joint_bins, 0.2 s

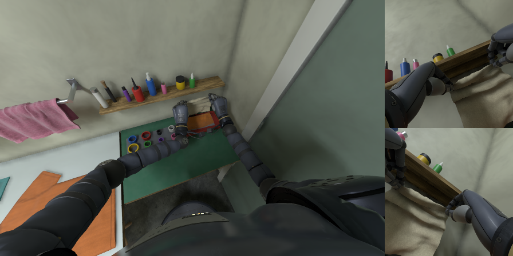R joints 9 18 -11 81 21 23 0, 659 -249 156, 95 13 -28, 28 2 96, 0, tips 16 53 122, 16 67 125, 6 45 64, -10 43 56, -22 42 51. L joints 46 2 -87 62 -76 -66 129, 648 -101 158, 93 -25 -26, -28 -2 -96, 0, tips 15 -41 126, 16 -53 126, 6 -45 63, -10 -43 56, -22 -42 51. Torso joints 730. Base. Camera 122 -17 652, 58 -14 -81, -23 -97 0

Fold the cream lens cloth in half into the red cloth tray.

128 128 128 128 128 128 128 1 128 128 128 128 128 128 128 128 128 128 128 128 128 128 128 128 128 128 128 128 128 128 0 128 128 128 128 128 128 128 128 128 128 128 128 128 128 128 128 128 128 128
